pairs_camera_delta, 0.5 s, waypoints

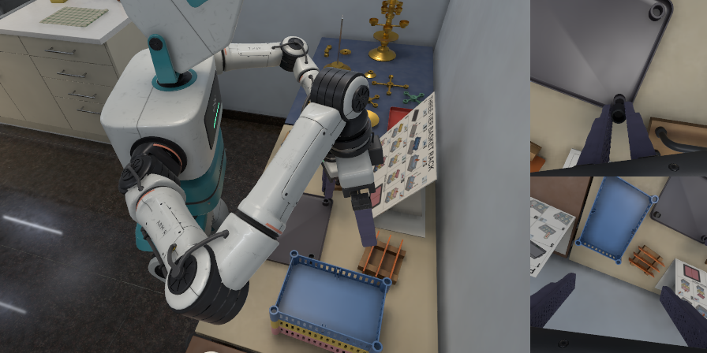R 179 57 643, 31 65 70, 3 -74 68, 128. L 207 50 1168, 6 68 73, -22 -70 67, 19. Base. Camera 969, -5 -68 -73

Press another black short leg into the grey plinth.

R: position x=+0 y=+0 z=+0 | L: position x=+3 y=+22 z=+26 rotation rx=+0.1 ry=+0.0 rz=+0.1 grip=-19
